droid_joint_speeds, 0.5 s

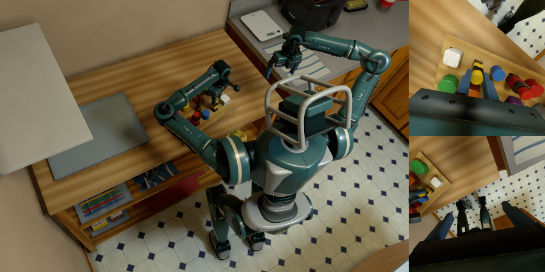R joints 149 29 -121 100 -42 87 -124, 386 -123 292, 1 0 -100, 0 -100 0, 110. L joints 86 36 -75 105 90 -102 -75, 439 126 109, 0 -1 -100, -59 80 -1, 25. Torso joints 329. Base. Camera -404 555 1299, 47 -23 -85, -29 -95 10

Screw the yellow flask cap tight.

[0.00, 0.00, 0.00, 0.00, 0.00, 0.00, 0.00, 0.00, -0.01, 0.00, -0.01, 0.01, -0.02, 0.01, 0.05, 0.64, 0.000, 0.000, 0.000, 0.000]
